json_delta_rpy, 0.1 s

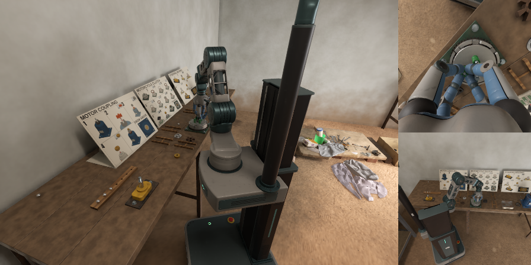R 65 -530 80, 0 0 -100, 87 -48 0, 10, tips 0 -14 157, 14 0 157, 0 15 157, -14 0 156. Base. Camera 288 644 617, -15 -86 -49, -98 18 -1

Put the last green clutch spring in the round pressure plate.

{"arm": {"position": {"x": 0.0, "y": 0.0, "z": -2.6}, "grip": 0.00}}
